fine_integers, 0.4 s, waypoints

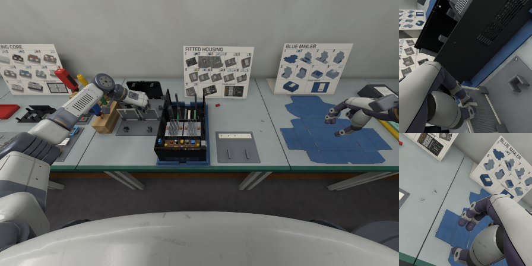R 390 -429 277, 1 -1 -100, 100 -9 1, 33, tips 15 23 124, 24 71 126, 7 71 125, -10 40 66, -21 39 59. L 641 285 94, 29 0 -96, 0 100 -1, 0, tips 15 -36 125, 16 -52 126, 6 -44 70, -10 -40 62, -21 -39 56. Base. Head 0 54. Camera 123 0 615, 58 0 -81, 0 -100 0
39033,-42943,27747,23085,21163,17,3316,1491,2268,12445,2389,7057,12555,658,7112,12510,-1001,3986,6567,-2127,3898,5913,64124,28549,9360,-52,28443,-80,0,1517,-3552,12467,1648,-5211,12567,605,-4366,6953,-1001,-4033,6183,-2106,-3937,5621,0,0,0,13,9489

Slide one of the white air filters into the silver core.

38993,-42950,27780,23084,21162,15,3315,1495,2278,12446,2389,7052,12557,657,7098,12507,-1011,4072,6471,-2099,3903,5922,64170,28545,12954,-39,28523,23,40,1597,-4329,12274,1724,-4851,12348,606,-4367,6558,-998,-4128,5897,-2130,-4040,5350,3,23,0,7,9477
